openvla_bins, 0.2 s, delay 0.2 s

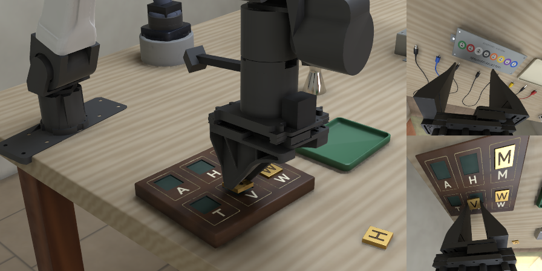R 38 44 668, 2 92 38, 74 -27 62, 24. L 426 -269 1044, 2 89 46, 58 -39 72, 75. Camera 390, -3 -88 -47

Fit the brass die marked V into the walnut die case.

128 129 131 128 128 128 68 128 128 128 128 128 128 255
